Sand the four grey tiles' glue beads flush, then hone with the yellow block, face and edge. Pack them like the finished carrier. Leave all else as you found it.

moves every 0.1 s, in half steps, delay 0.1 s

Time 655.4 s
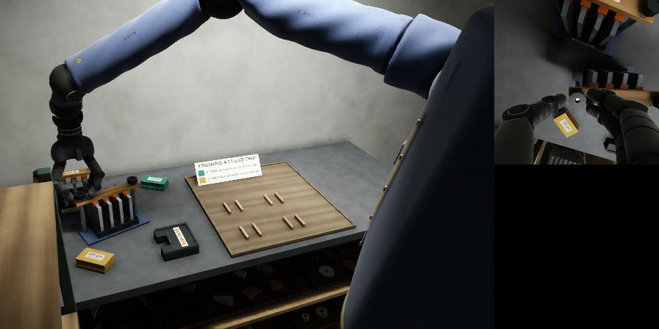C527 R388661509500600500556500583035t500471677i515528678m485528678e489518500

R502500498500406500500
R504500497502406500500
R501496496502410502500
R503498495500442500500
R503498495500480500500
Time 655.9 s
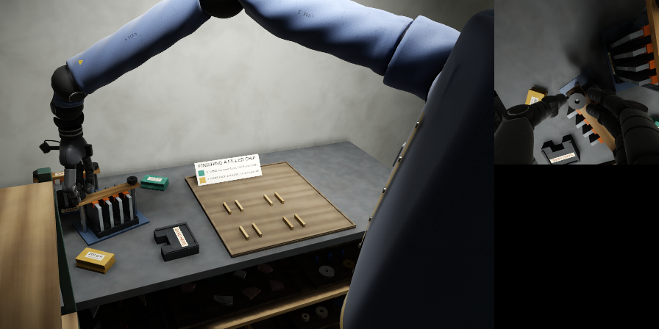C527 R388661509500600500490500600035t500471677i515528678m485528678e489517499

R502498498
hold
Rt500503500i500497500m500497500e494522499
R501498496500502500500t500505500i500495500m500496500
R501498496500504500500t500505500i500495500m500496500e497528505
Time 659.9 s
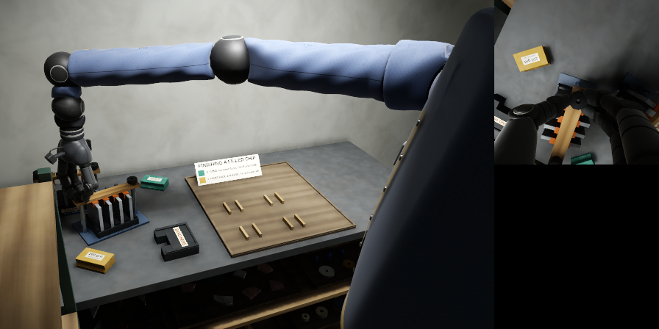C527 R388661509500600500433500574018t500479676i515521677m485519678e496559514

R502498500500530500500
hold
hold
Rt500509497i500493498m500493498
Rt500502499i500498499m500498499e492492489
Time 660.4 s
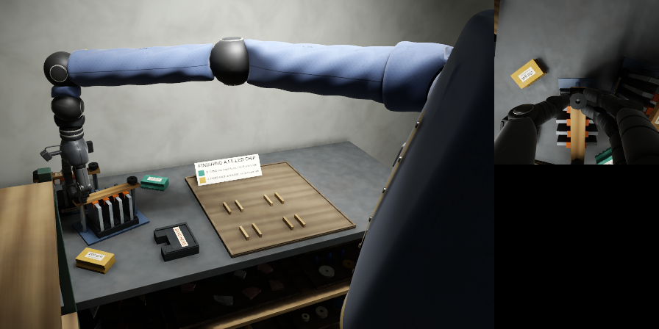C527 R388661509500600499439501579019t500478676i515520677m485518678e496560514

R504496499t500499500i500501500m500501500
R504496499t500498500i500503500m500503500
Rt500497500i500504500m500504500
Rt500495500i500505500m500507500
Rt500495500i500506500
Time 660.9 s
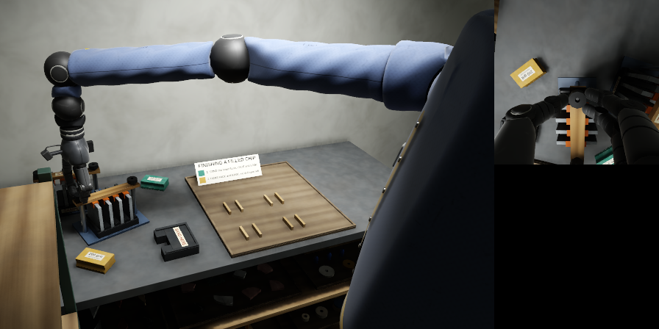C527 R389661509500600499439500579029t500473676i515526677m485524678e496558514

Rm500505500
Ri500502500
hold
hold
R502494498
R502492498502486500500
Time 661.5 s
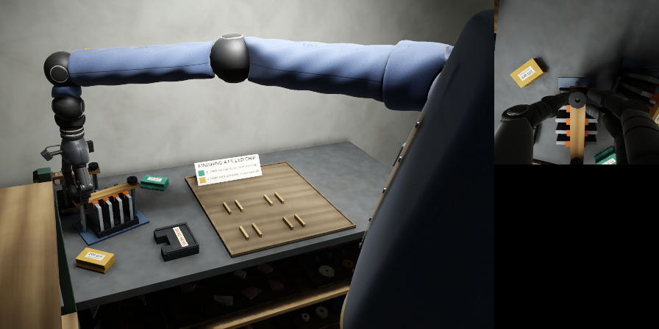C527 R388661509500600499438500579035t500470676i515529677m485528678e496558514

R502492498502448500500
R501492496500414500500i500499501e492480489
R502494498500402502500e493476491
R502494500500400502500
R502494500500398500500
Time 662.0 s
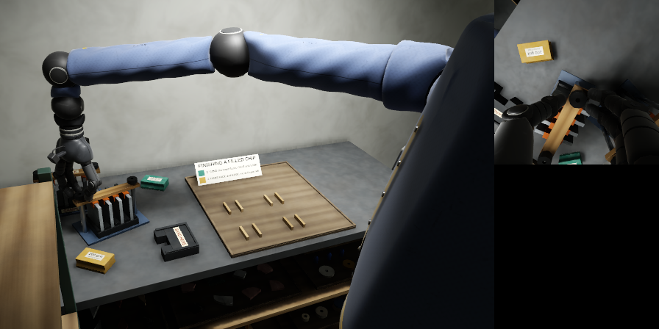C527 R388660509499600500401499517035t500470676i515528678m485528678e496552515

R504502497502398500500
R500496498502398502500
R500496498500400500500e487478484
R500496498500400500500
R500494498502398500500
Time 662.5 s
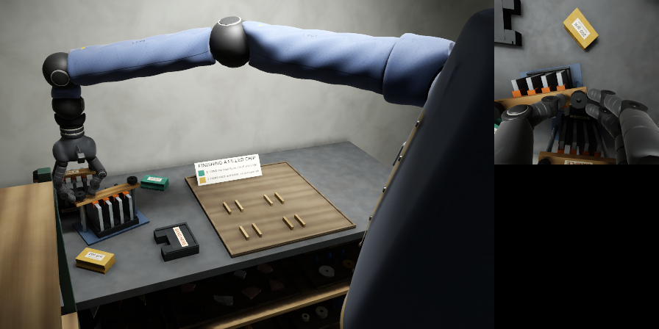C527 R388661510500600500423500436035t500470676i515528678m485528678e494546513

R500492498502400502500
R499498496500398500500e485478482
R501498496500396500500
R499496496502392500500
R500496498502390502500
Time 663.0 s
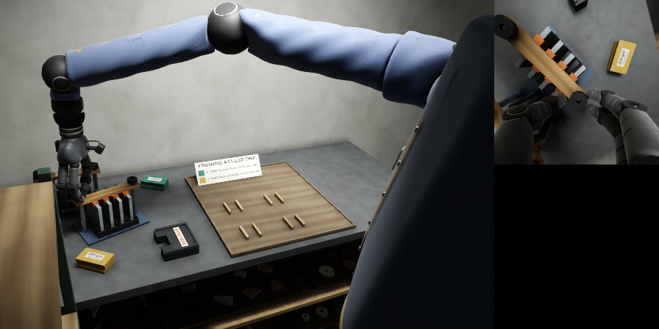C527 R388660510500600500510500400035t500470676i515528678m485528678e493537510

R499496496500390502500e486468476
R501496494500390500500
R501496494502388502500
R501498496502386502500
R501496496502384502500
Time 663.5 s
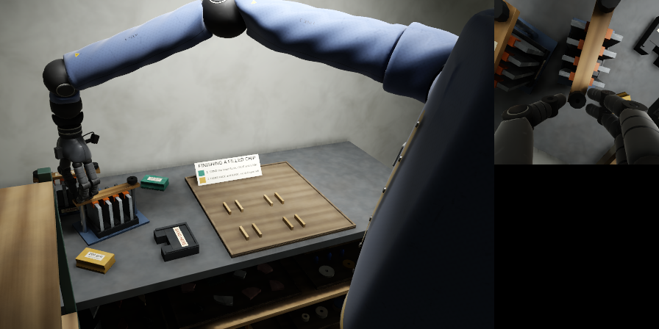C527 R388660510500600500591500459035t500470676i515528678m485528678e491526505

R501496494500384500500
R503496495500388500500
R501496496500394502500
R503496495500402502500e492500487
R503498495502404502500e496514499
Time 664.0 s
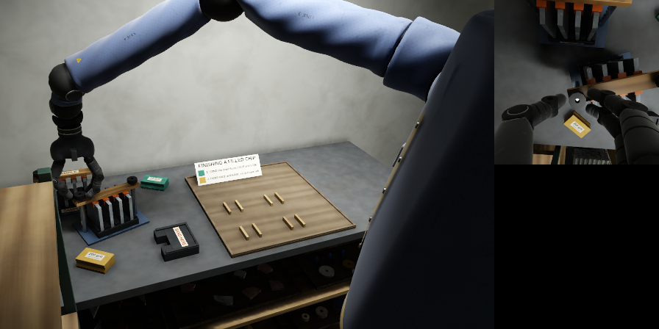C527 R388660509500600500581500559035t500470676i515528678m485528678e489518499

R504500497502404500500e496518499
R504500497500404500500e493516495
R501500496500406500500e495516497
R504500497500412500500e495516497
R504498497500446500500
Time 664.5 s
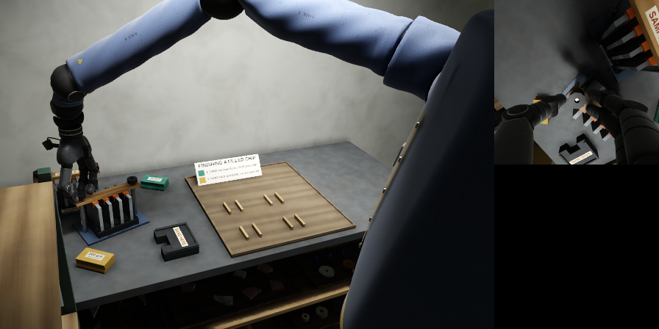C527 R388661509500600500505500600035t500470676i515528678m485528678e489518500

hold
hold
R501498496500500500500
hold
Rt500504500i500495500m500497500
R502496498500504500500t500505500i500494500m500496500e496522503
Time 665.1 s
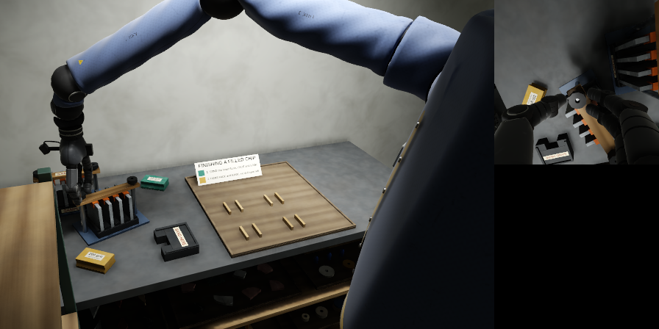C527 R388661509500600499489501599034t500471676i515527678m485527678e489518499

R502496498500506500500e497526505
R502498498502506500500t500505500i500494499m500496500e496524501
R500498498502506500500t500505500i500494500m500496500
R500496498500506500500t500499500i500499500m500496500
R502496498500514500500t500499500m500496501
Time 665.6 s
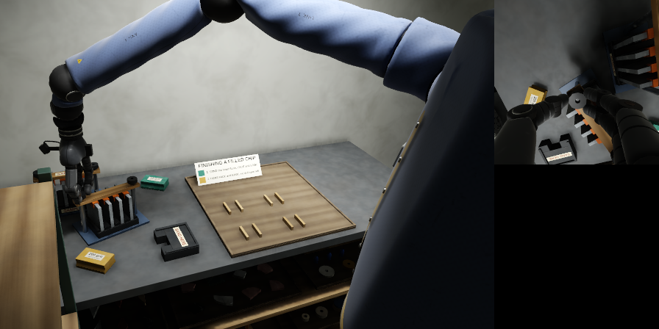C527 R388661509500600500496500600024t500475677i515521679m485522678e489520501

R500498498500552500500t500504499i500496499m500499500
R500498498500592500500t500511497i500492497m500495498
R502498498500612500500t500516495i500488496m500491496
R502498498500614500500t500516494i500488496m500489496
R502498500500614500500t500516494i500487496
